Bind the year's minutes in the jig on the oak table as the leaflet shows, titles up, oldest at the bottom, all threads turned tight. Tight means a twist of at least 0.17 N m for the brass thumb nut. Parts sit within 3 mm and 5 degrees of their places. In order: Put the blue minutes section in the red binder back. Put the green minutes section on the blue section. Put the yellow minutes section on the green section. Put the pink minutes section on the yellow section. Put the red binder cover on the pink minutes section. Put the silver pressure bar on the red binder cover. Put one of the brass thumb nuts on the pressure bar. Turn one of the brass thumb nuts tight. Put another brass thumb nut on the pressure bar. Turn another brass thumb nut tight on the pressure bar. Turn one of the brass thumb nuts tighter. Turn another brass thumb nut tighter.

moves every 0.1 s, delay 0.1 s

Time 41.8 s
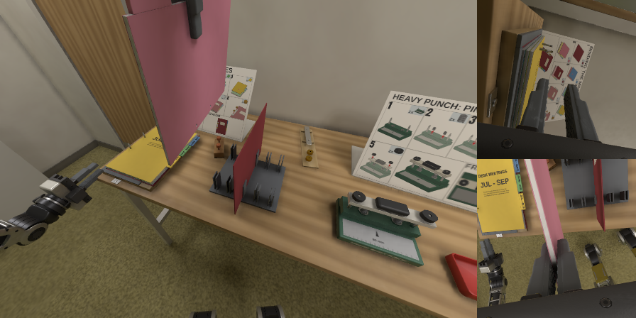C545 R478510329482594528595524480005e552473284 L382600344530493595493400495026e374546250

R464505529517486522500 L519445470518507484508e492487479
R462509531518485521500 L524445470519508482500
R461513532518485520500 L530447474519509481500
R465515529517487518500 L540457483517511479500
R471513524515489515500 L547466492514513478500
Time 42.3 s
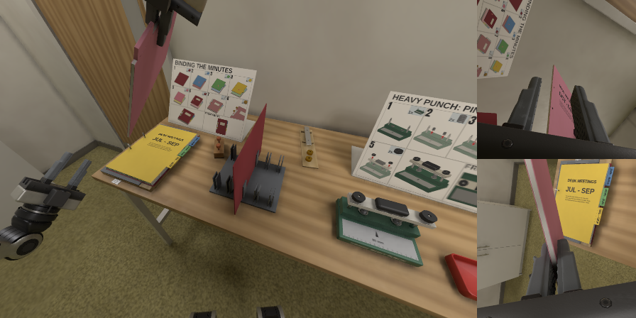C545 R458516345442568544580557517005e557482293 L396573330534453582458415468034e371542242

R479511517511492511500 L547478499511512481500
R485508511507494508500 L539486502508509485500
R490505507505496506500 L529492502505507490500e507509519
R494503505504498504500 L520495502504505493500
R497501503502499502500 L512496502503503496500
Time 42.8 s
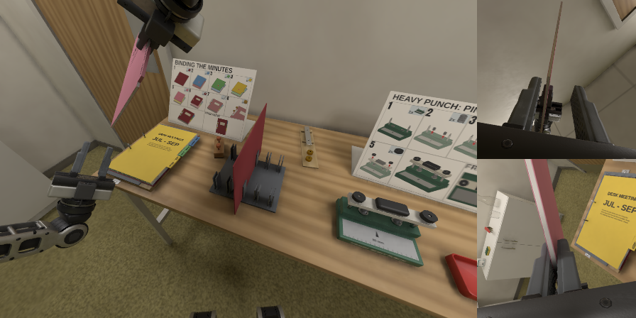C545 R450519351429553546569564533005e556488297 L415566330531434569434433466034e374547251

L508498501501502497500
hold
hold
R500500500501500501500
hold
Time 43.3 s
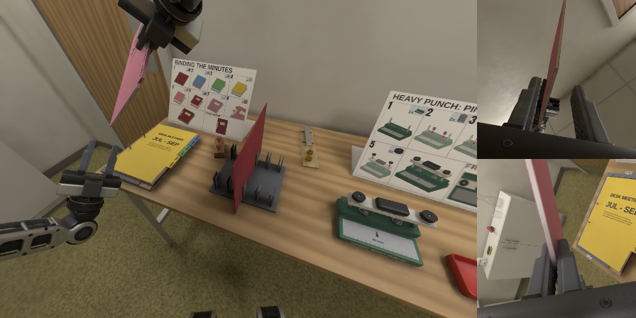C545 R450520351428553546569565533005e556488298 L417565331531433568431435467034e375548253

hold
L503493507496495498497
L506487515490490495494
L507483518487488494500
L507483518486488494500
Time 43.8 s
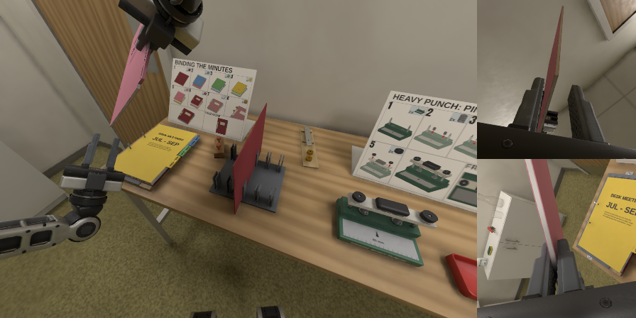C545 R450520351428552546569565533005e556488298 L419561336518440578431435467028e374546251

L507484518487488493500
L506486517487488494496
L505489513490491495500
L504492509492493497500
L503494506495495498500
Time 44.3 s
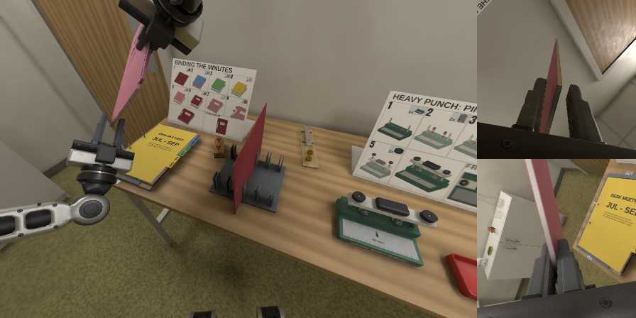C545 R450520351428552546569565533005e556488298 L422554344497457590431435467024e374544253

L502496504497497498476
L501498502498499499500
hold
hold
hold
hold
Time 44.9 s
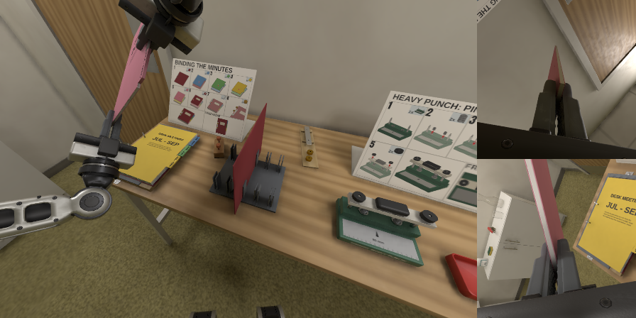C545 R450520351428552546569565533005e556488298 L422553345495459591431435467005e374544254

R500500499500500500525
hold
hold
hold
hold
hold
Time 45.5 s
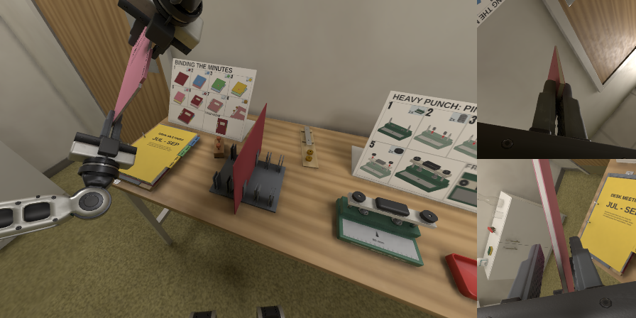C545 R450520351428552546569565533030e556488297 L422553345495461592432434468005e374544253

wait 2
R510492494500500500503 L493503504
R521487488499500499504e521487490 L486508508
R532491486496503496500e525485487 L481512508500500504500
R539503487492507491500 L480515508498501509500
R543518490486511485500 L473520509496503515500
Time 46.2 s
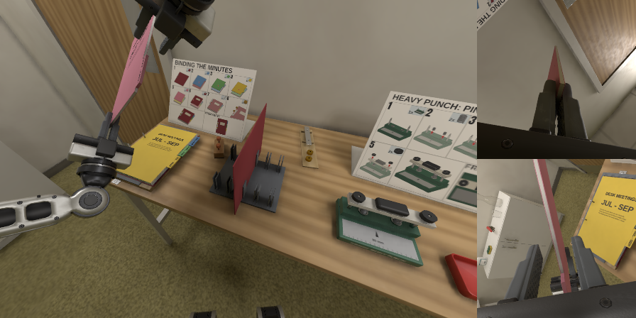C545 R460517346432557546572563529034e566483293 L416557348497461592435431469005e374543252

R545530493482514481500 L468524509495504519500
R547536493481515478500 L466528510495504521500
R549536492481515478500 L467529512494504522500
R550534489481515477500 L468531513492503521500e500496503
R549533487481515477500 L469532514491502520500
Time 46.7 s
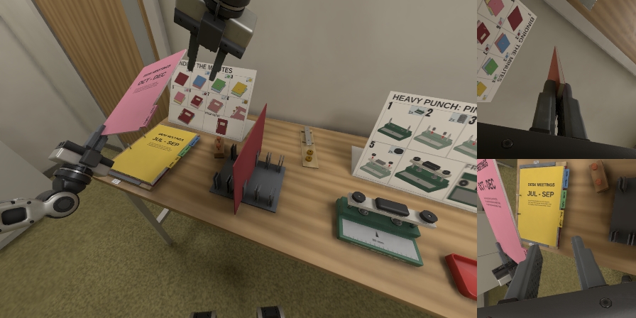C545 R485532342469588536593537491034e567481290 L400572353519475595464408483005e372540248

R544531487482515477500 L472533515491501520500
R538530488483514479500 L474534514491501520500
R527531492489509487500 L480532511493501515500
R517532496496503495500e501505505 L484529508496500509500
R508527498 L491527504
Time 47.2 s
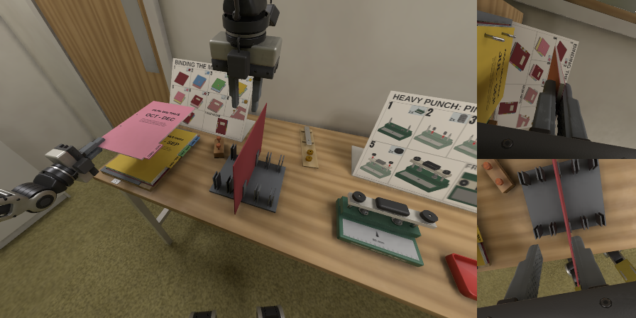C545 R504549336504599514594501466034e564483293 L386589360527499596498400499005e375542255

R503520500 L495526501
R500514501 L497523500501500499500
R500509501 L498517500
L500511500
L500507500
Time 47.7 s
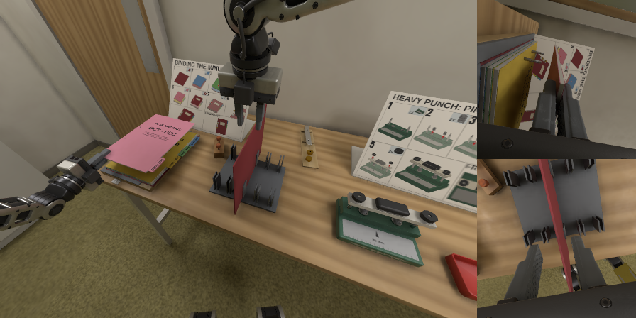C545 R506557337504599514594501466034e564485294 L384602361527500596500400500005e379549260

hold
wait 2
L500499499
hold
L500499499
hold
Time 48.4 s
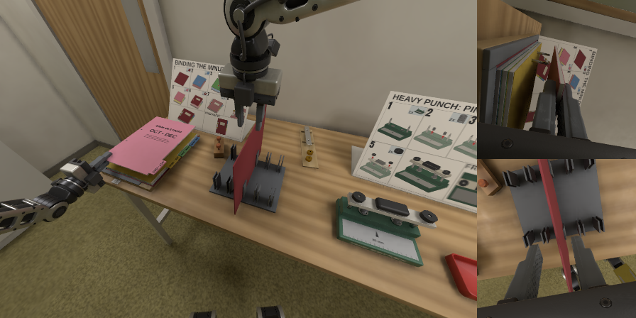C545 R506557337504599514594501466034e564485294 L384603361527500596500400500005e379550260

hold
hold
R500512500500500499497 L500500500
R501524502 L500502500
R501530503 L500503500
R501529503500500501496 L500503500
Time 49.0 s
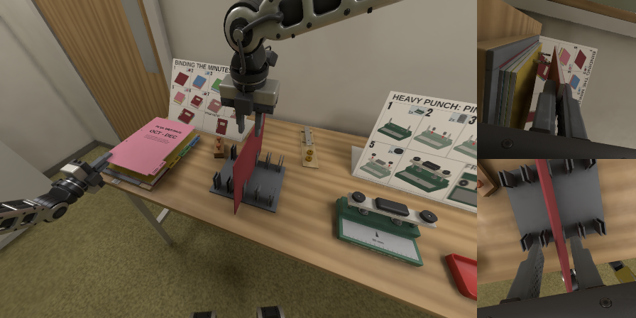C545 R506565337505599514594500466031e563488296 L384604361527500596500400500005e379551260

R502525503 L500503499
R502520503500500500500 L501504499
R500513502 L500504500
R500508501 L500504500
R501504500 L500502500
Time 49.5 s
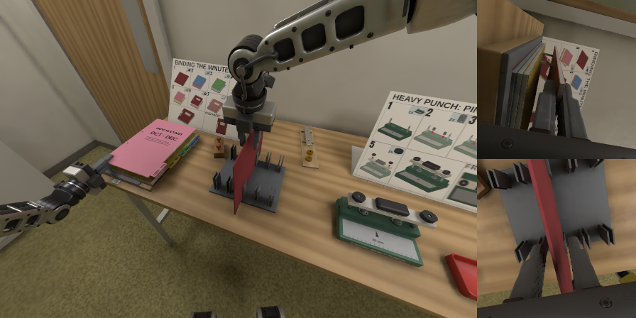C545 R506575339505599514594500466027e562492299 L384607361527500596500400500005e380553261

hold
hold
R499499500500500500473
hold
R500500500
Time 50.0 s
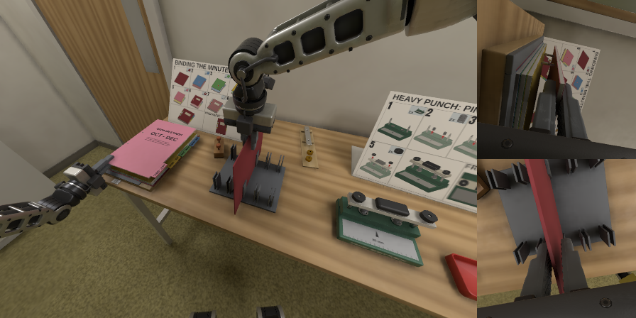C545 R506575339505599514594500466003e562492299 L384607361527500596500400500005e380553261

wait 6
R500501500 L500499501
hold
hold
hold
R500488500 L501504501499500499500
R500474500 L501507501497500500500e502498505
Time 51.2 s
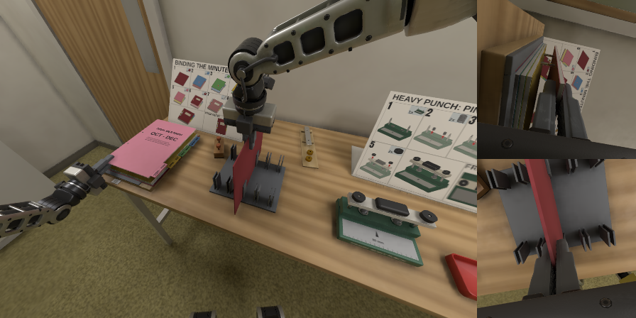C545 R506574339505599513594500466003e562492299 L384608361527500596500400500005e381553262

R500464500 L501506500497500501500e501497504
R500462498 L500501499499500500510
R498459495 L500499499500500499503
R496457491 L500498499500500499508
R494452484 L500496499
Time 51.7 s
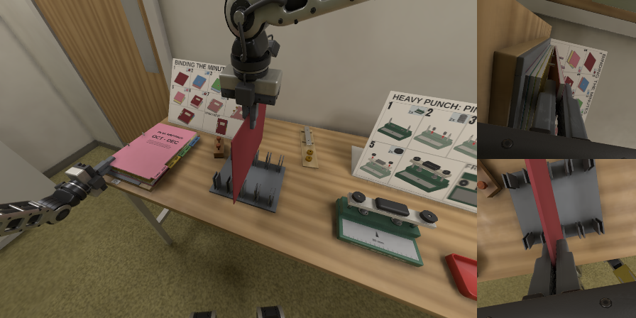C545 R506553336505599514594500466003e564484294 L384609361527504596502400504010e380552262

R492447478 L500498498
R491445475e497476477 L497499493
R490444474 L495499488
R490443473 L493500483
R489446476501500501500 L493500481
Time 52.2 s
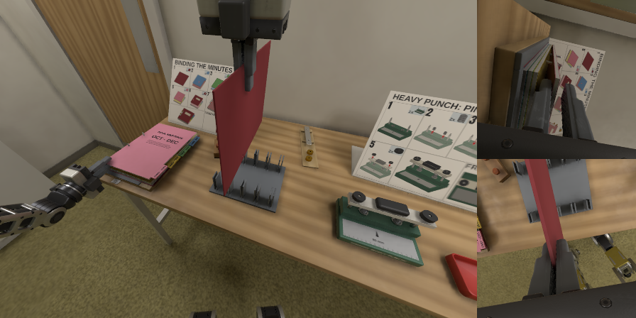C545 R501524323505599514594500466003e562472283 L382608356526504596501400504013e378550259

R481457488504497506500 L493498478
R471470503509493511500 L494493476502501499506
R461485518513489516500 L502479475507503494500
R455496529516487520500 L510464474512505489507
R453503533517486522500 L516452472516507486500
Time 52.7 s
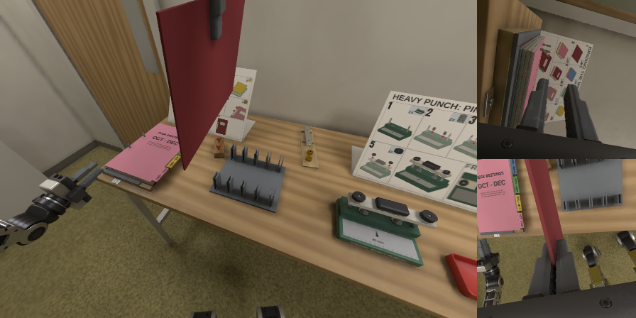C545 R484510327480593530595526482003e560471281 L382599344530493595493400494026e373546249

R452506534517485522500 L519446470518508484508
R450511535518485522500e499517519 L524445470519508482500e495489485
R451515535519486520500 L530449474520509481500
R458516530517488517500 L541458483517511479500
R466515524513490514500 L549468492513513478500
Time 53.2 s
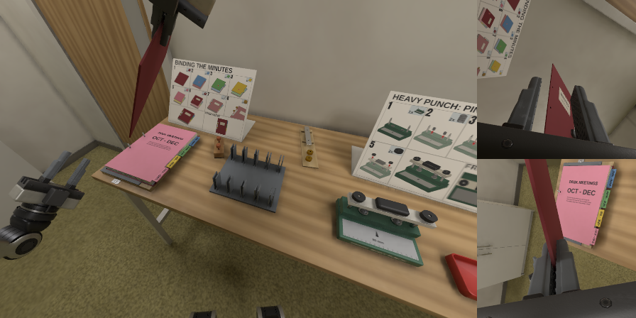C545 R459516344440566545579558519003e559480291 L397573330534453581458415468034e371542242

R476511518509492510500 L547478499510512481500
R484508513507495507500 L538487502508510485500
R489504508505497505500 L528493503506507490500
R493503504503498503500 L520494502504505493500e506506516
R497501502 L513496501502503496500
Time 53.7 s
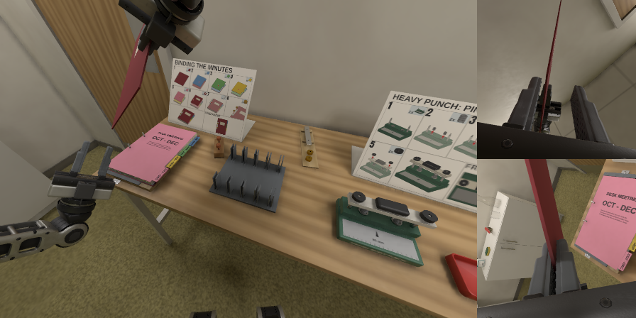C545 R450520351429553546569564533003e556486296 L415565330531434569433433466034e374547251

L508498501501502498500
L503499500501501499500
hold
hold
L503494508495495497497
